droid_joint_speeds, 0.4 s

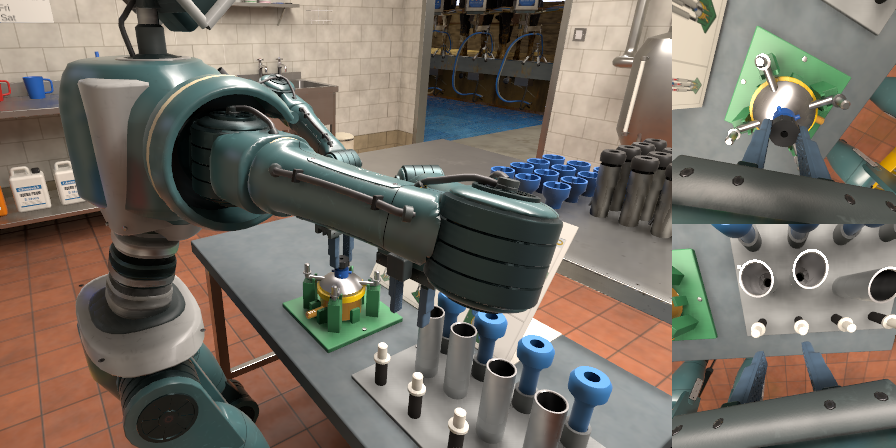R joints 85 77 -100 137 -102 80 50, 299 -280 184, 0 0 -100, 17 -99 0, 44. L joints 88 14 -110 106 83 -71 -164, 358 1 135, 0 0 -100, -97 -23 0, 30. Torso joints 431. Base. Camera -132 -722 601, 50 76 -40, 84 -55 1

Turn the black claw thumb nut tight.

[0.00, 0.00, 0.00, 0.00, 0.00, 0.00, 0.00, 0.60, 0.01, 0.00, 0.00, 0.02, -0.02, -0.01, 0.00, 0.58, 0.000, 0.000, 0.000, 0.000]
